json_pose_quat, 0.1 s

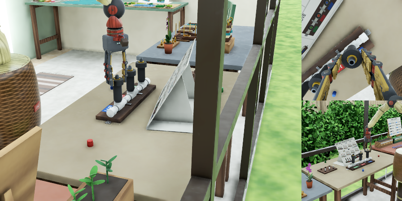R 539 26 157, 0 0 -100, -80 -61 0, 51. Base. Camera 797 -1336 633, -8 92 -38, 100 9 -1
{"arm": {"position": [0.539, 0.026, 0.157], "rotation": [0.001, 0.896, -0.444, -0.002], "gripper": 0.051}, "base": [0.000, 0.000, 0.000]}

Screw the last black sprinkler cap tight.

{"arm": {"rotation": [0.000, 0.895, -0.446, -0.002], "gripper": 0.040}}
